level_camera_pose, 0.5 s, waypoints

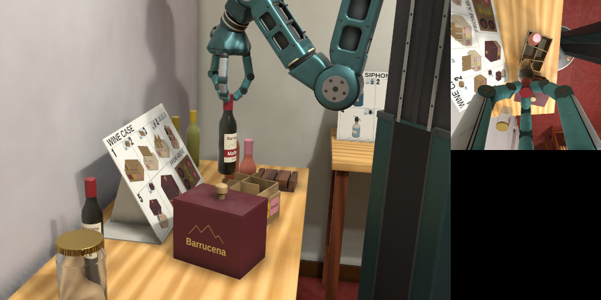R 11 209 1158, 0 100 1, 70 0 -72, 17, tips 0 -17 151, 15 8 151, -14 8 152. Base. Camera 537, 1 28 96, 100 -2 0
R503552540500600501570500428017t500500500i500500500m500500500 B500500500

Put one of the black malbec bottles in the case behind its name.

R503553538500600500576500434002t500520489i475486483m525486482
